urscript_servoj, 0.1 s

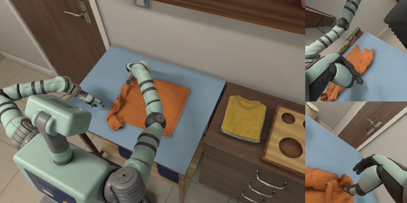R joints 87 11 -44 47 84 -59 -1, 673 122 70, 12 18 -98, 52 83 21, 40, tips 13 13 105, 18 66 105, 4 66 105. L joints 38 86 -34 125 134 -47 -41, 412 195 56, 5 -28 -96, -16 95 -28, 4, tips 5 -36 102, 15 -22 94, 4 -83 105. Torso joints 160. Base. Camera -14 -481 1125, 45 32 -83, 46 -88 -10
servoj([1.5238, 0.1932, -0.7675, 0.8266, 1.4633, -1.0250, -0.0115]) # right
rq_move(129) # right
set_thumb([0.013, 0.013, 0.105]) # right
set_index([0.018, 0.066, 0.105]) # right
set_middle([0.004, 0.066, 0.105]) # right
servoj([0.6548, 1.4997, -0.5914, 2.1747, 2.3317, -0.8278, -0.7198]) # left
rq_move(243) # left
set_thumb([0.005, -0.036, 0.102]) # left
set_index([0.015, -0.022, 0.094]) # left
set_middle([0.004, -0.083, 0.105]) # left
set_torso([0.160])
set_base([0.000, 0.000, 0.0000])

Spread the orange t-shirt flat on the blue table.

servoj([1.5256, 0.1936, -0.7669, 0.8265, 1.4646, -1.0272, -0.0107]) # right
rq_move(130) # right
set_index([0.017, 0.066, 0.105]) # right
servoj([0.6569, 1.5000, -0.5906, 2.1730, 2.3352, -0.8310, -0.7194]) # left
rq_move(228) # left
set_thumb([0.010, -0.031, 0.104]) # left
set_index([0.014, -0.022, 0.094]) # left
set_middle([0.003, -0.083, 0.105]) # left
set_base([0.000, 0.000, -0.0001])
